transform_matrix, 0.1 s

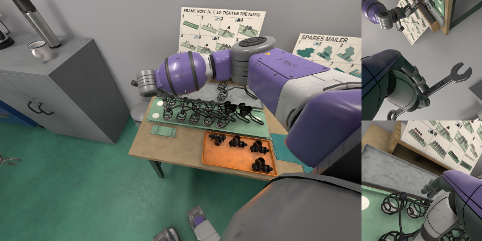R 531 -220 110, 2 -10 -99, 44 -89 10, 96, tips 15 -11 123, 23 105 124, 6 105 125, -10 40 66. L 494 343 240, 100 0 0, 0 100 1, 7, tips 14 -37 125, 22 -59 126, 4 -60 126, -10 -41 66. Base. Head -30 55. Camera 135 -36 559, 50 -29 -82, -50 -87 0
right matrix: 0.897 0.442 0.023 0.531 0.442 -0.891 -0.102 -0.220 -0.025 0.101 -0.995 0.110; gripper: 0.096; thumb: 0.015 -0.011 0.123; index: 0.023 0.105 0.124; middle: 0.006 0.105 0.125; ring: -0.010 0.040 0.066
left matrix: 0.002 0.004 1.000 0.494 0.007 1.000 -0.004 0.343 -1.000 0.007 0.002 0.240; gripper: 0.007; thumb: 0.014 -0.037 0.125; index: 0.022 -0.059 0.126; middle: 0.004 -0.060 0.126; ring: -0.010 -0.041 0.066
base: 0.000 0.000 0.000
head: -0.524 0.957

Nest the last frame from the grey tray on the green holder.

right matrix: 0.897 0.441 0.020 0.528 0.441 -0.892 -0.102 -0.243 -0.027 0.100 -0.995 0.140; thumb: 0.015 -0.011 0.124
left gripper: 0.000; thumb: 0.015 -0.054 0.119; index: 0.021 -0.051 0.123; middle: 0.004 -0.052 0.122; ring: -0.010 -0.041 0.065
